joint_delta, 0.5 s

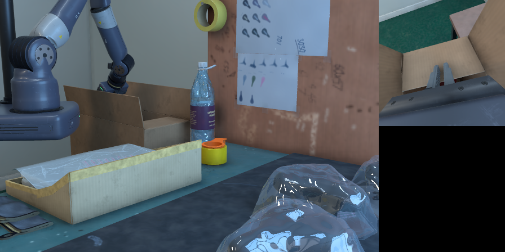R joints -49 50 104 72 42 34, 227 409 877, -38 53 -76, 75 65 8, 12. Torso joints 546. Camera 461 -1511 1186, 5 98 -21, 100 -5 -1

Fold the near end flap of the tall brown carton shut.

R525541491541541433500
